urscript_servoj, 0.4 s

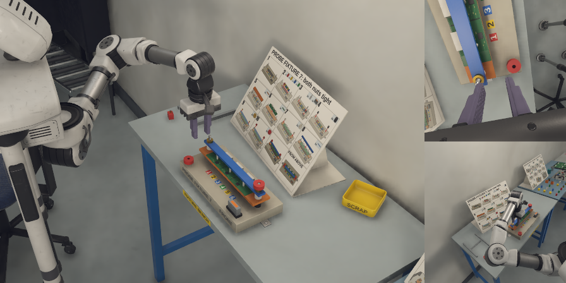R joints -56 108 69 116 64 100 15, 630 -45 141, 0 0 -100, -99 -17 0, 32. Torso joints 535. Base. Camera 178 -1259 1097, 30 74 -61, 93 -37 0
servoj([-0.9759, 1.8781, 1.2029, 2.0276, 1.1238, 1.7473, 0.2536])
rq_move(180)
set_torso([0.535])
set_base([0.000, 0.000, 0.0000])

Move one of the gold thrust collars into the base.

servoj([-0.9346, 1.8681, 1.2517, 1.9442, 1.1716, 1.7473, 0.3100])
